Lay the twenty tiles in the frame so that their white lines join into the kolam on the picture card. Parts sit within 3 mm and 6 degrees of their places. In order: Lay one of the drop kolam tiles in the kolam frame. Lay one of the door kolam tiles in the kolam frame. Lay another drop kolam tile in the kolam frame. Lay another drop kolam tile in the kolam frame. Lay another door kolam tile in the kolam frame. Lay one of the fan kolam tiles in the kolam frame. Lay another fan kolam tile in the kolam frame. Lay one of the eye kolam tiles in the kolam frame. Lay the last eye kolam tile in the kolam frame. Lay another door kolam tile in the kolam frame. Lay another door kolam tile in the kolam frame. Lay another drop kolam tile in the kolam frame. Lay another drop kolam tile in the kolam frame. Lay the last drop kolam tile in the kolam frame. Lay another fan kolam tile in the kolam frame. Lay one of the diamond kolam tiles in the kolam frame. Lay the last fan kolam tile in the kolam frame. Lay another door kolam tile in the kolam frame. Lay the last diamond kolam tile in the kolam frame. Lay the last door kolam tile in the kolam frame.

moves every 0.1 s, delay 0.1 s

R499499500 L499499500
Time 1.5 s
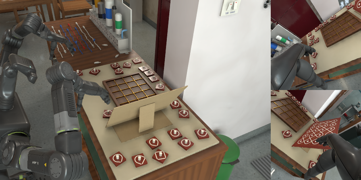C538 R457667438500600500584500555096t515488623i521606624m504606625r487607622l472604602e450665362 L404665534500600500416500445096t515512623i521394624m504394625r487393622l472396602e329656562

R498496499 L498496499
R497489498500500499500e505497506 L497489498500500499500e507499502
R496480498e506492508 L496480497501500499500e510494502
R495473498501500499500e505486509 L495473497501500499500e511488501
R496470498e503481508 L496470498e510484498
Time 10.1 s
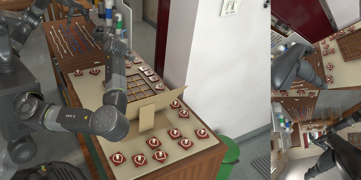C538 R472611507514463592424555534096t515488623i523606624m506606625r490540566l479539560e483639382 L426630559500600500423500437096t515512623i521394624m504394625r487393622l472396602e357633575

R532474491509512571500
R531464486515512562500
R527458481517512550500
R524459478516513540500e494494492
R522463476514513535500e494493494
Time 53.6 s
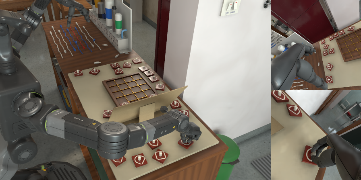C538 R562721438499600498581502558003t514538624i525558626m506553624r490541557l479541551e484652378 L426630559500600500423500437096t515512623i521394624m504394625r487393622l472396602e357633575

R498466502493489504500
R497459502492487505500
R495453504491487505500
R491447505491486505500e504478518 Le501501500
R488443506492486505500t504513496i497488496r500501500e502475519
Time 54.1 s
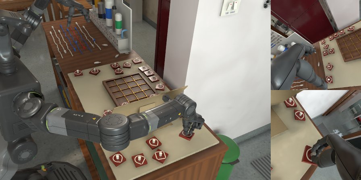C538 R562705439494599485569515571003t514538624i525558626m506553624r490542556l478541551e485648383 L426630559500600500423500437096t515512623i521394624m504394625r487393622l472396602e357633575

R485438507494486505500t504514495m500498499
R483438508496486506500t504516494i497487495
R481438509499487507500
R479440510503488507500
R476441512507491506500i497486495e495480510
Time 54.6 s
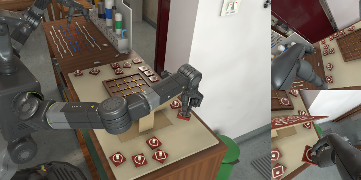C538 R555677442490596475549526583002t515538624i524559626m506553624r490543556l478541551e486637392 L426630559500600500423500437096t515512623i521394624m504394625r487393622l472396602e357633575

R472444515512494504500e493482498
R466450520514497501500
R461459525515499497500
R456474533514501493500
R454489538513502490500
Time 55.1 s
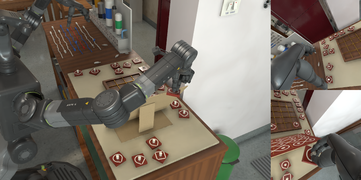C538 R541652450489599492540512591002t515539624i525559626m506553624r490543556l478541551e482630388 L426630559500600500423500437096t515512623i521394624m504394625r487393622l472396602e357633575

R455505542510504488500e491509473
R458515544509505487500t504515495i496485494e493507481
R461524545507506486500e496504490
R464529545506507486500
R466532546504508485500
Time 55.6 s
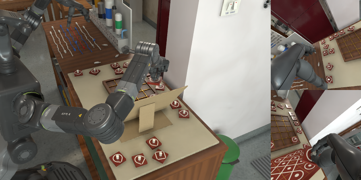C538 R522655470509599508546489588002t515538624i523559626m506553624r490543556l478541551e479634377 L426630559500600500423500437096t515512623i521394624m504394625r487393622l472396602e357633575

R468534547502509486500
R470535547500511486500
R472535548499512487500t504510497i498488496m500502501e513481554
R473534549499514488500e511479570
R475533550498515490500t504512496i498487495m500501501
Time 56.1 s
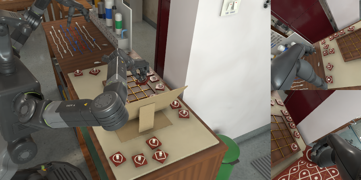C538 R507673495535594506556474579003t515538624i523559626m506553624r490543556l478541551e484627397 L426630559500600500423500437096t515512623i521394624m504394625r487393622l472396602e357633575

R476533551498517493500t503512496
R478531551497517496500t503514495i498485494m500499499
R479530551498517500500e489505588
R479528551499516502500t503515494m500499499
R479527552501515504500
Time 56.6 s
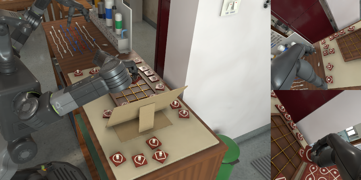C538 R498687517542591493572472564003t515538624i524559626m506553624r490543556l478541551e483626431 L426630559500600500423500437096t515512623i521394624m504394625r487393622l472396602e357633575

R478526552502514506500
R479525551503513507500t504515495i496485494e475527560
R478523549504512508500e472526554
R479520545506512508500e473529546
R480518540507511508500e478537537
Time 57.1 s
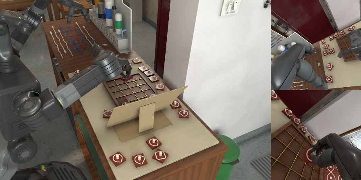C538 R487700541530594486587479545003t515538624i523559626m506553624r490543556l478541551e472637463 L426630559500600500423500437096t515512623i521394624m504394625r487393622l472396602e357633575

R483516532507510507500e482540529
R486517524507509506500i498486494e486540521
R490517515507508505500e490534514
R494517508506507504500e494529507
R498513503504505503500i498484494m500500501e497522503
